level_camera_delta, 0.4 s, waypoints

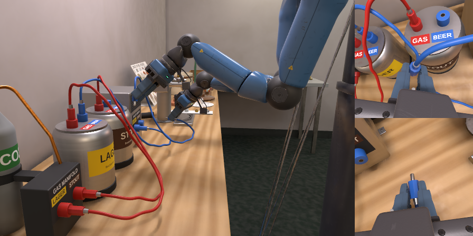R -19 318 1279, -58 76 30, 45 0 89, 17. L -125 164 939, -72 69 -10, 29 43 85, 17. Base. Camera 410, 0 25 97, 100 0 0

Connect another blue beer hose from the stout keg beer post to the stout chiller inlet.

R452504458500468500483 L433481554542492503483 B500500500
